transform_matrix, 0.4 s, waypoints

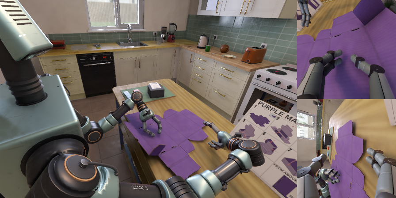R 697 -187 940, 30 84 -45, 11 -50 -86, 99, tips 0 -59 145, 12 58 147, -12 57 147. L 506 16 883, 4 -80 -60, -96 14 -24, 20, tips 0 19 145, 12 -18 147, -12 -18 147. Base. Camera 114 -439 1473, 50 69 -52, 82 -58 3
right matrix: 0.946 0.114 0.304 0.697 -0.209 -0.502 0.839 -0.187 0.248 -0.857 -0.451 0.940; gripper: 0.099; thumb: 0.000 -0.059 0.145; index: 0.012 0.058 0.147; middle: -0.012 0.057 0.147
left matrix: -0.274 -0.961 0.038 0.506 -0.590 0.137 -0.795 0.016 0.759 -0.241 -0.605 0.883; gripper: 0.020; thumb: 0.000 0.019 0.145; index: 0.012 -0.018 0.147; middle: -0.012 -0.018 0.147
base: 0.000 0.000 0.000

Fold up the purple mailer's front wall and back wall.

right matrix: 0.946 0.115 0.304 0.696 -0.208 -0.505 0.837 -0.184 0.250 -0.855 -0.454 0.941; thumb: 0.000 -0.060 0.146; index: 0.012 0.057 0.147
left matrix: -0.274 -0.961 0.039 0.506 -0.588 0.136 -0.797 0.019 0.761 -0.241 -0.603 0.883; thumb: 0.000 0.019 0.146; middle: -0.012 -0.019 0.147
base: 0.000 0.002 0.000
